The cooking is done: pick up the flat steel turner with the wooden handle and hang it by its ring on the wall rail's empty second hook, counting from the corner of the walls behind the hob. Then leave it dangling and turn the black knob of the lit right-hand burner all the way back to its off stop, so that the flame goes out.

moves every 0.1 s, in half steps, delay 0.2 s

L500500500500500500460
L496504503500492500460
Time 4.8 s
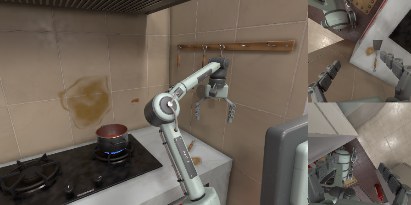C517 R666581401500600500597500475116e693546325 L562576428500600500403500525116e504544372

L493512510501480498460e487514511
L488518514501472498460e480522521
L484520517501468498460e479522518
L484520517501466498460e480520517
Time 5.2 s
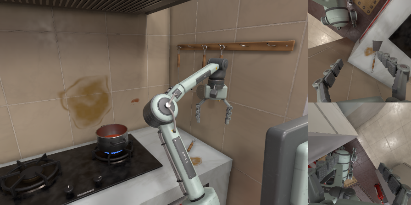C517 R666581401500600500597500475116e693546325 L560578430501600501401501512092e501546375

L486520518503464499466e482522518
L486522518503464499500e482522518
L486520518501464498500e483522516
L484520517501464498500e485518510
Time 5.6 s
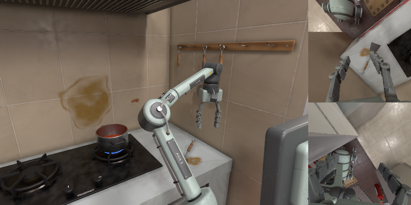C517 R666581401500600500597500475116e693546325 L557582433501600502401502488058e498550377

L484520517501464498500
L487520516501466498500
L486520518501466498500e485516510
L484520517501464498500e483520511
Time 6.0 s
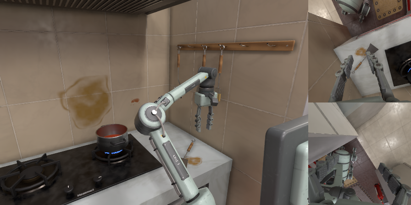C517 R666581401500600500597500475116e693546325 L554587437502600503408503461044e495553380

L484522517502464496500e486512504
L486522518502466496500e489512503
L486520518501466498500e488518510
L486520518501464498500e488518510
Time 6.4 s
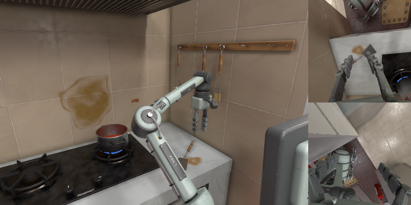C517 R666581401500600500597500475116e693545325 L551592441503600505422505438044e492557381

L486520518502464496500
L486520518502464496500
L488520519500464496500
L488520519499466497500e493518510
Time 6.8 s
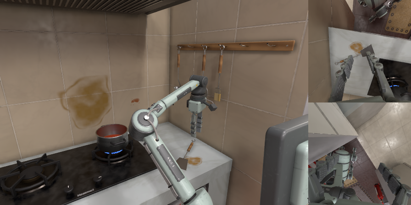C517 R666581401500600500597500475116e693545325 L548596445504600507442508419044e489560382

L488520519501466498500e492520511
L490520519502464496500e493512505
L492520519500464496500e496504503
L492520520500466496500
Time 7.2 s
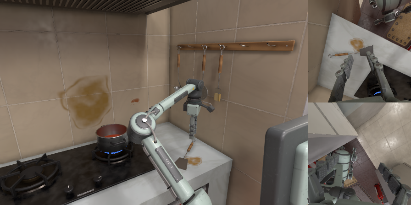C517 R666581402500600500597500475116e693546325 L545601449504600508466509406044e488563384

L492520523502466496500
L493522521502464496500e496518512
L495520522500464496500e495520513
L494520524500464496500
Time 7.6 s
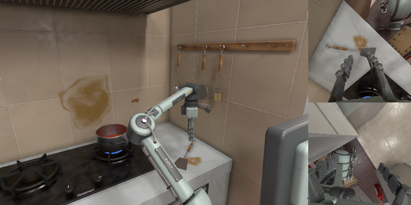C517 R666581401500600500597500475116e693545325 L543605454505599509493510401044e487564385

L495520522500466496500
L497520523500466496500
L499520524500464496500
L499520524500464496500e500516513
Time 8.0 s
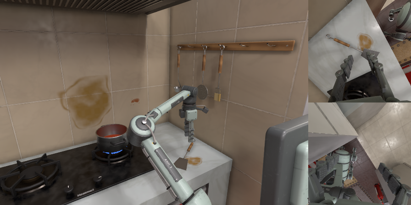C517 R666581401500600500597500475116e693545325 L542610459506599510520509402044e487567387

L498520526501466494500e499520515
L499522527501466494500
L502520526500464496500
L504518527500464496500
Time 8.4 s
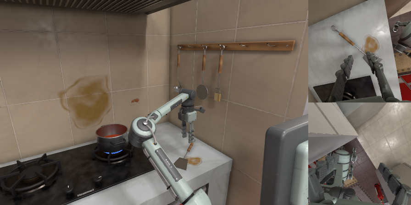C517 R666581401500600500597500475116e693545325 L542614464507599512546508412044e487570390

L503520529501466494500e505516516
L504522527501466494500e504520518
L504520527501464494500
L506518528500466496500
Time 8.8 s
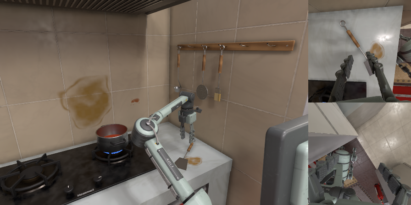C517 R666581401500600500597500475116e693546325 L543620471507599514571505430044e490573394

L504518527500466496500
L505518525501470494500
L503514520500476496500
L502510513499484497500
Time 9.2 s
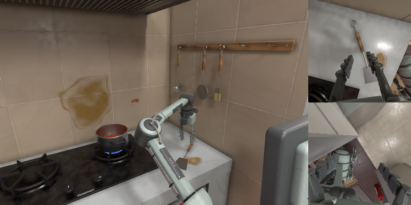C517 R666581402500600500597500475116e693546325 L544623477507599516585502448044e492574396

hold
hold
L502502501
L513516509
L523532517500502500500
